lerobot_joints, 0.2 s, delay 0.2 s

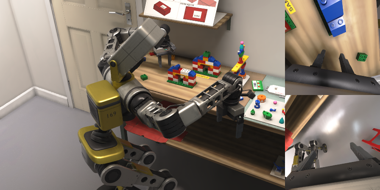R joints 25 118 -10 108 120 -98 11, 292 -447 159, 0 0 -100, 0 -100 0, 110. L joints 105 61 -91 109 -79 100 -48, 409 278 74, 0 1 -100, -99 11 0, 46. Torso joints 215. Base. Camera -455 -1324 1074, 34 76 -55, 89 -45 -8
{"right_j1.pos": 25.3, "right_j2.pos": 117.9, "right_j3.pos": -10.2, "right_j4.pos": 108.2, "right_j5.pos": 119.7, "right_j6.pos": -97.6, "right_j7.pos": 11.4, "right_grip.pos": 100, "left_j1.pos": 105.3, "left_j2.pos": 61.4, "left_j3.pos": -90.7, "left_j4.pos": 108.6, "left_j5.pos": -79.2, "left_j6.pos": 99.8, "left_j7.pos": -48.2, "left_grip.pos": 42, "t1.pos": 214.6, "forward.pos": 0.0, "left.pos": 0.0, "turn_left.pos": 0.0}

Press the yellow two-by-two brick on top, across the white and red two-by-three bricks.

{"right_j1.pos": 25.3, "right_j2.pos": 117.9, "right_j3.pos": -10.3, "right_j4.pos": 108.3, "right_j5.pos": 119.6, "right_j6.pos": -97.5, "right_j7.pos": 11.5, "right_grip.pos": 100, "left_j1.pos": 101.6, "left_j2.pos": 60.5, "left_j3.pos": -91.9, "left_j4.pos": 91.1, "left_j5.pos": -84.9, "left_j6.pos": 98.2, "left_j7.pos": -83.0, "left_grip.pos": 42, "t1.pos": 214.9, "forward.pos": 0.0, "left.pos": 0.0, "turn_left.pos": 0.0}
